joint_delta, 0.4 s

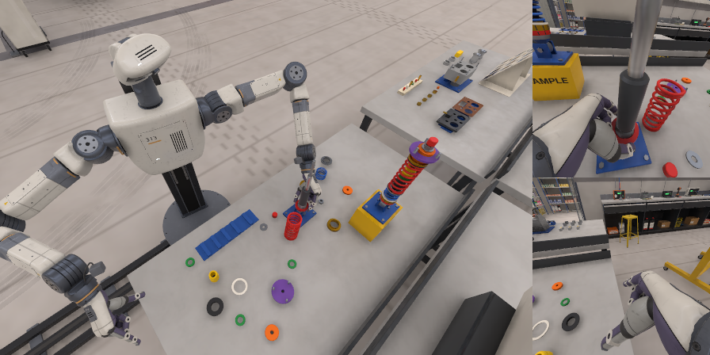R joints 55 69 -55 111 61 -49 77, 595 -272 195, 20 57 -80, 94 -34 0, 72, tips 15 -12 123, 15 106 124, 6 43 74, -10 40 66, -21 39 60. L joints -9 100 -29 111 53 2 87, 477 398 82, 21 -61 -77, -95 -32 0, 34, tips 16 -13 124, 15 -79 126, 6 -45 63, -10 -42 56, -22 -42 51. Torso joints 597. Base. Camera 852 -33 987, -51 32 -80, 51 86 3

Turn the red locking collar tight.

R501500500500501499500501t500500500i500500500m500500499r500500500l500500500 L245638640429490697542485t500486499i501516498m500500500r500500500l501500500 T499 B500500500
